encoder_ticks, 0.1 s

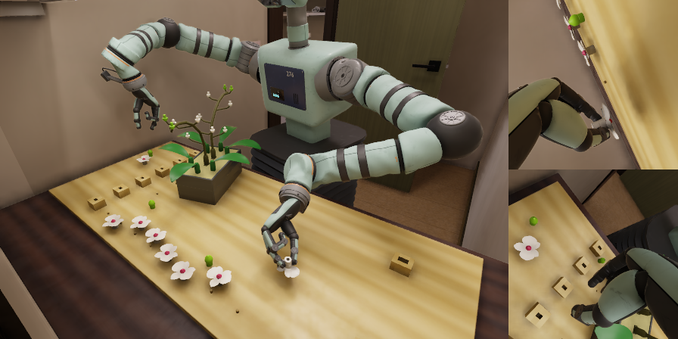R joints 113 52 -96 80 159 -110 -113, 539 -150 182, 35 18 -92, -90 -21 -38, 17, tips 13 19 105, 12 61 105, 6 36 62. L joints 38 83 -55 127 26 -93 62, 491 426 67, 31 83 -46, -94 35 0, 2, tips 13 -29 104, 13 -51 105, 6 -38 53. Torso joints 208. Base. Camera 759 692 474, -52 -70 -49, -80 61 -3
3334,2634,953,2961,3862,797,761,17,13,19,105,12,61,105,6,36,62,2482,2996,1426,3490,2340,988,2750,2,13,-29,104,13,-51,105,6,-38,53,208,0,0,2048

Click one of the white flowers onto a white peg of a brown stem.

3334,2634,953,2960,3862,796,761,18,13,18,105,12,61,105,6,36,62,2489,2983,1413,3498,2304,943,2710,0,14,-37,102,15,-44,102,6,-38,53,208,0,0,2048
